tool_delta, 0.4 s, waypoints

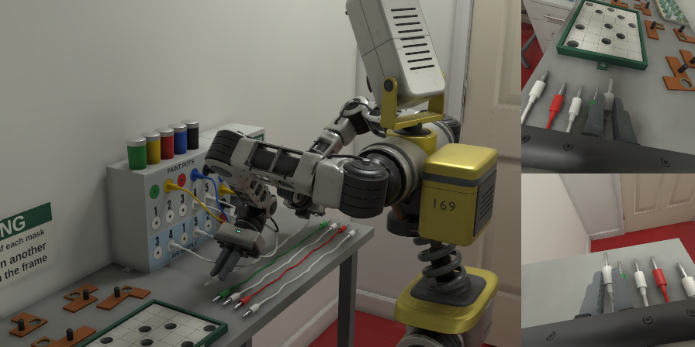R 159 706 1835, 39 58 72, 88 0 -48, 12. L -99 705 1434, -48 58 -66, -81 0 58, 12. Base. Camera 756, 0 31 95, 100 0 0

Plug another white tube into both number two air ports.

R534548442539500473488 L540453454460500528488 B500500500
